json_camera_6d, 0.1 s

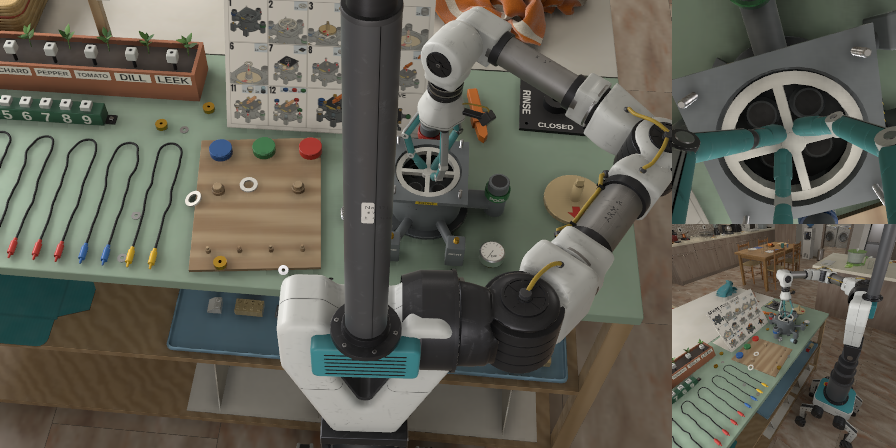R 181 -105 1658, -2 59 81, -78 50 -38, 11, tips 0 -4 198, 13 7 199, -14 7 199. Base. Camera 1411, -2 -57 -82
{"arm": {"position": [0.181, -0.105, 1.658], "rotation": [0.625, 0.634, -0.455, -0.780, 0.496, -0.381], "gripper": 0.011, "thumb": [0.000, -0.004, 0.198], "index": [0.013, 0.007, 0.199], "middle": [-0.014, 0.007, 0.199]}, "base": [0.000, 0.000, 0.000]}

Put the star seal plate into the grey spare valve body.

{"arm": {"position": [0.182, -0.100, 1.664], "rotation": [0.625, 0.635, -0.454, -0.780, 0.496, -0.380], "gripper": 0.000, "thumb": [0.000, 0.006, 0.194], "index": [-0.010, -0.002, 0.189], "middle": [0.008, -0.002, 0.190]}, "base": [0.000, 0.000, 0.000]}
